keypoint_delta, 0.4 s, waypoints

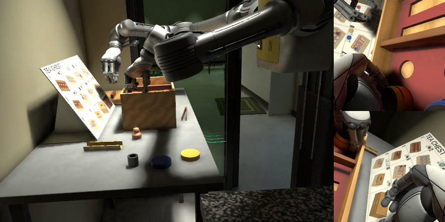R -253 219 1221, -3 100 -9, -33 -9 -94, 19, tips 16 33 134, 26 68 136, 7 68 135, -11 43 71. L -128 251 1009, -11 93 -35, 78 -14 -61, 40, tips 12 -12 134, 16 -89 136, 7 -47 80, -11 -43 71. Base. Camera 372, -2 30 95, 100 5 0

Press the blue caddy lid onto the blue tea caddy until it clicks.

R500500500501500504498500496t500499500i500500500m500500500r500500500 L499478501496501503503499497t500500500i500500500m500500500r500500499
